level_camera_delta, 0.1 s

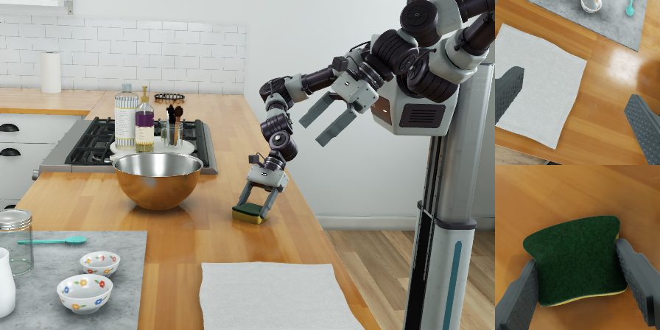R 37 581 1582, -40 72 -58, -82 0 57, 70. L 152 260 1220, -68 73 -7, -22 -11 97, 104. Camera 1510, 1 27 96, 100 -5 0

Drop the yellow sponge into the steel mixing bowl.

R480501489500500500499 L500500500500500500500
